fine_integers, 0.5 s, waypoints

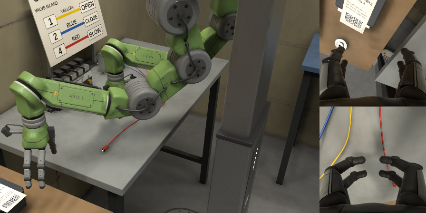R 347 53 54, -2 0 -100, -94 34 2, 28, tips 19 -22 131, 18 22 131, -18 22 131, -18 -22 131. L 350 465 105, 0 0 -100, 45 -89 0, 126, tips 18 74 147, 18 -74 147, -18 -74 147, -18 74 147. Base. Camera -302 1094 836, 35 -78 -52, -90 -43 3
34689,5343,5376,17888,-25616,-120,2839,1860,-2230,13074,1842,2210,13085,-1842,2161,13059,-1842,-2172,13068,35034,46492,10541,-30550,-7264,34,12610,1842,7401,14657,1842,-7407,14654,-1842,-7407,14654,-1842,7408,14653,0,0,0

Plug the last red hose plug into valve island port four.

30902,18402,3652,22397,-21973,18,2808,1833,-2190,13112,1842,2251,13080,-1842,2176,13057,-1842,-2182,13060,35047,46528,10526,-30557,-7266,29,12610,1842,7401,14657,1842,-7409,14653,-1842,-7409,14653,-1842,7409,14653,-12,7,1
